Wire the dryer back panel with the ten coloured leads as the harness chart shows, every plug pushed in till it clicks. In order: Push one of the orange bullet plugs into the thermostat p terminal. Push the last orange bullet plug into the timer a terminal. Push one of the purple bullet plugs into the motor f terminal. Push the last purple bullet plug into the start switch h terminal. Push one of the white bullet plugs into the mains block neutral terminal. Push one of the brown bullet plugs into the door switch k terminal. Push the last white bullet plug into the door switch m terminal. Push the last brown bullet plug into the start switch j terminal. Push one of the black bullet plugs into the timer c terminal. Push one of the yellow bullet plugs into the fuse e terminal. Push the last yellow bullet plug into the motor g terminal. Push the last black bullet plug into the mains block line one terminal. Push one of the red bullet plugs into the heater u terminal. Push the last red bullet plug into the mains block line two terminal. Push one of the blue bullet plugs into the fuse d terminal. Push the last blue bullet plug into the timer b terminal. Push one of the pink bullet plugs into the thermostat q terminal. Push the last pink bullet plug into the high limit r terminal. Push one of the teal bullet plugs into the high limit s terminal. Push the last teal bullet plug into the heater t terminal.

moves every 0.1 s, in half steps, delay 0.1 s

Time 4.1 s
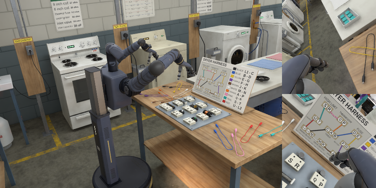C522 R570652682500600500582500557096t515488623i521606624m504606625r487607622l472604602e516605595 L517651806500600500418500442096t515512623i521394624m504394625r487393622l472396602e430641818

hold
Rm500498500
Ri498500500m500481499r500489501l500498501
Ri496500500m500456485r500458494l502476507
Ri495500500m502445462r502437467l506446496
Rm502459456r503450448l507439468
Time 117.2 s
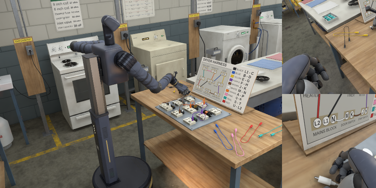C522 R580715748517594530587500450014t517526607i517567607m506543574r490540566l478539559e515666673 L443649816511594468406500466013t517473606i518433608m506456574r490460566l479461560e345597786

R485478472
R481484467
R483482470
R485480476
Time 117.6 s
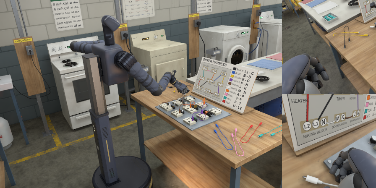C522 R576710742517594530587500450014t517526607i517567607m506543574r490540566l478539559e516669665 L443649816511594468406500466013t517473606i518433608m506456574r490460566l479461560e345597786

R492486486
hold
hold
hold
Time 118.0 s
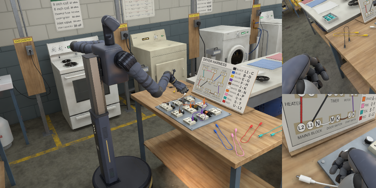C522 R575709740517594530587500450014t517526607i517567607m506543574r490540566l478539559e515670663 L443649816511594468406500466013t517473606i518433608m506456574r490460566l479461560e345597786

R511518522500492500500
R522536541500484500500
R523550542500484500500
R518552532500490500500
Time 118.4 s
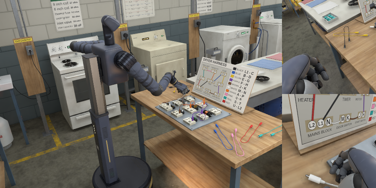C522 R579715747514594531591500457014t517526607i517567607m506543574r490540566l478539559e516667668 L443649816511594468406500466013t517473606i518433608m506456574r490460566l479461560e345597786

R510534517500494500500
hold
hold
Rt500504500i500496500
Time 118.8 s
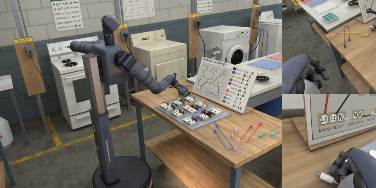C522 R580719749513594531592500460013t517527606i517567607m506543574r490540566l478539559e516666671 L443649816511594468406500466013t517473606i518433608m506456574r490460566l479461560e345597786

Rt500505500
Ri500495500
Ri501495500
hold
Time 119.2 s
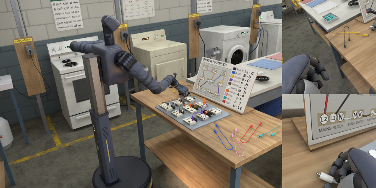C522 R580719749514594531592500460006t518531606i518562608m506543574r490540566l478539559e516666671 L443649816511594468406500466013t517473606i518433608m506456574r490460566l479461560e345597786

Rt500501500i501495500
Rt500502500i500495500
Rt500503500i500495500
Rt500504500i500498500
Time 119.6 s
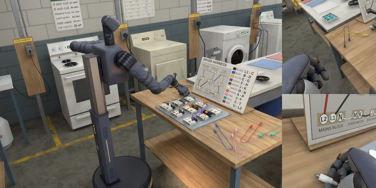C522 R580719749514594531592500460002t518533606i518557608m506543574r490540566l478539559e516666671 L443649816511594468406500466013t517473606i518433608m506456574r490460566l479461560e345597786

Rt500501499i500498499
Rt500504497i501495497m500500498r500500497l501500498
Rt501507496i502492495m500500497
Ri501493496m500500497r500500497l501500497
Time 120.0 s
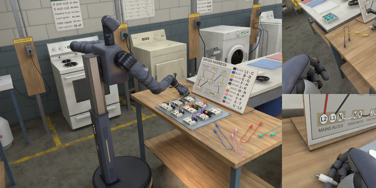C522 R580720749514594531592500460000t518534605i519556607m506543572r490540564l479539558e516666671 L443649816511594468406500466013t517473606i518433608m506456574r490460566l479461560e345597786

Rt500505498i500495498m500500497r500500497l501500497
Rt500502500i500497500m500500497
Rm500500497r500500497l500500498
Rt500503499i501496499m500500497r500500497l500500498
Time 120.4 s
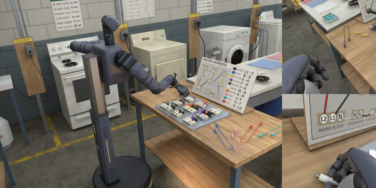C522 R580719749514594531592500460001t518534606i519557607m506543568r491540561l480539555e516666671 L443649816511594468406500466013t517473606i518433608m506456574r490460566l479461560e345597786

R500498500t500506497i501493497m500500497l500501498
R500478500498498501500t501512494i502488493m500501498r499501498
R500452497494496502500t502515492i503486491m500501498l500501499e519490492
R495424479486490505500t502511495i501490494m500501498r500501498l500501499
